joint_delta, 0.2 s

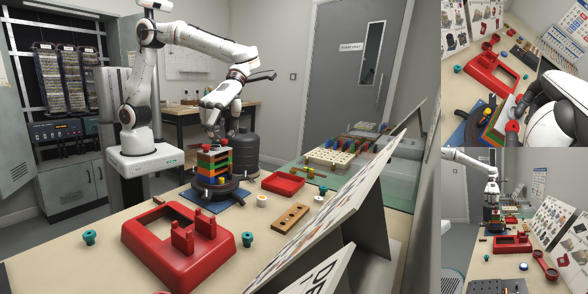R joints -25 15 95 -69 100 84, 589 88 173, 2 -4 -100, 17 -98 4, 15, tips 24 41 155, 24 93 156, 8 61 105, -14 57 94, -31 55 85. Torso joints 465. Base. Camera 1123 -361 361, -74 61 -29, 63 77 1

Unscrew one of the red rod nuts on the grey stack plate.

R519602361464726533499t500501500i500500500m500500500r500500500l500500500 B500500500
